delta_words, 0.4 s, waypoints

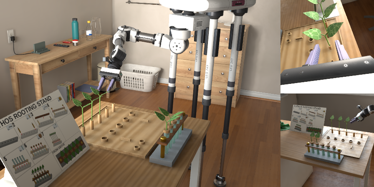R -177 597 1642, -31 62 -72, -92 -2 38, 44. Base. Camera 775, 1 35 94, 100 -2 0

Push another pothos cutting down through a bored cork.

R left 15 down 35 near 46 tipnear 1 tipleft 2 close 24 B500500500
